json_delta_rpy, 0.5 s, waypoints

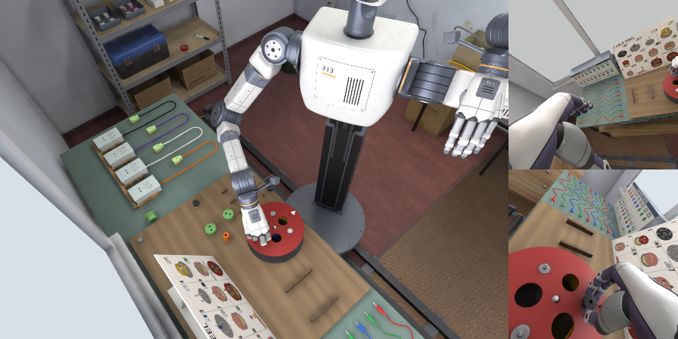R 488 -103 106, -1 0 -100, 69 72 -1, 19, tips 14 30 124, 24 64 125, 6 64 125, -10 40 60, -21 39 55. L 250 300 569, 0 0 -100, -100 0 0, 96, tips 15 12 123, 21 -106 124, 4 -106 125, -13 -107 122, -28 -104 102. Base. Camera 908 164 1177, -49 -32 -81, -46 89 -7

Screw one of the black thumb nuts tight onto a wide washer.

{"right": {"position": {"x": 1.3, "y": 0.8, "z": 0.7}, "rotation": {"roll": -0.2, "pitch": -0.3, "yaw": -0.3}, "grip": 0.28, "thumb": {"thumb_x": -0.3, "thumb_y": -3.3, "thumb_z": 0.3}, "index": {"index_x": 0.0, "index_y": 4.0, "index_z": 0.0}, "middle": {"middle_x": 0.0, "middle_y": 4.3, "middle_z": 0.2}, "ring": {"ring_x": 0.2, "ring_y": 0.1, "ring_z": 2.0}, "little": {"little_x": 0.3, "little_y": 0.5, "little_z": 1.1}}, "left": {"position": {"x": 0.8, "y": 0.0, "z": -0.2}}, "base": {"forward": 0.5, "left": 0.0, "turn_left": 0.0}}
